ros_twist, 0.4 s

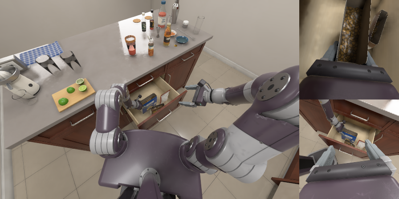R 361 -151 1023, 38 64 -67, 92 -30 25, 94. L 492 130 603, 47 -47 -75, -70 -71 1, 64. Camera 10 9 1518, 51 7 -86, 13 -99 0

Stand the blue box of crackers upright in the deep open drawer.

right_twist: {linear: {x: 0.000, y: 0.000, z: 0.000}, angular: {x: 0.00, y: 0.00, z: 0.00}}
right_gripper: {position: 0.094}
left_twist: {linear: {x: 0.001, y: -0.001, z: -0.010}, angular: {x: 0.00, y: 0.00, z: 0.00}}
left_gripper: {position: 0.052}
